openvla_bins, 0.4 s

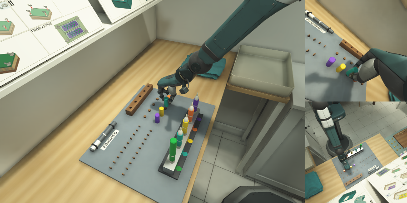R 59 -9 745, 3 73 68, -82 -38 44, 5, tips 15 32 124, 16 61 125, 7 44 69. Camera 1383, -4 -73 -68

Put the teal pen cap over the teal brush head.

135 138 57 126 113 115 0 128 128 128 128 128 128 128 128 126
